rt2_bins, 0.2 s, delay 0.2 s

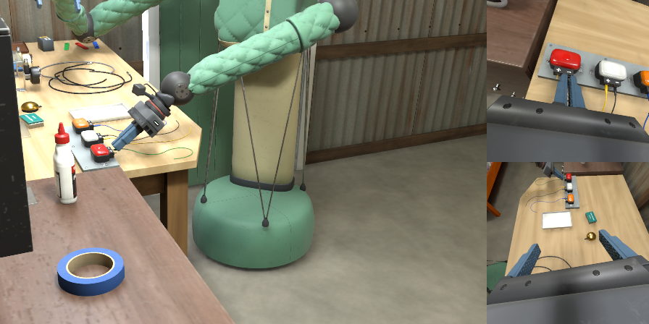R 612 -520 281, 60 48 -63, 72 -67 18, 110. L 1035 -129 40, 52 -58 -63, -75 -67 0, 4. Camera 2383 534 668, -89 -22 -41, -26 96 5

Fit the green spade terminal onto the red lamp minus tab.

0 128 128 128 128 128 128 0 129 127 127 128 128 128 255
